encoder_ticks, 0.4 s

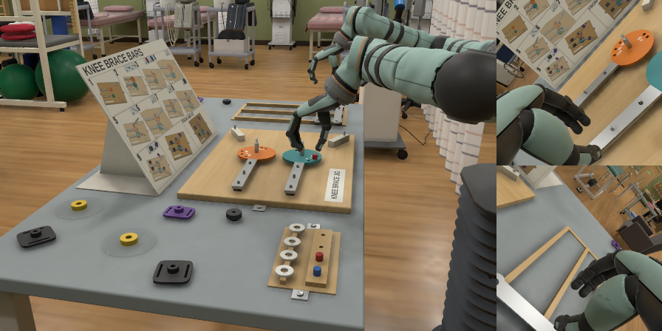R joints 50 83 -11 104 99 -93 57, 581 -392 120, 0 0 -100, 100 0 0, 34, tips 12 16 104, 18 62 105, 3 63 105. L joints 105 74 -76 120 92 -89 102, 565 172 107, 1 0 -100, -100 0 -1, 24, tips 13 -21 104, 20 -58 106, 5 -58 105. Torso joints 119. Base. Camera 482 1092 432, 21 -90 -37, -98 -22 -1
2615,2987,1928,3226,3177,989,2701,34,12,16,104,18,62,105,3,63,105,3248,2889,1187,3410,3093,1037,3203,24,13,-21,104,20,-58,106,5,-58,105,119,0,0,2048

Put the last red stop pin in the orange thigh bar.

2616,2986,1926,3225,3177,988,2702,34,12,16,104,18,62,105,3,63,105,3163,3094,1226,3451,3098,1164,3008,24,13,-21,105,20,-58,106,5,-58,105,119,0,0,2048
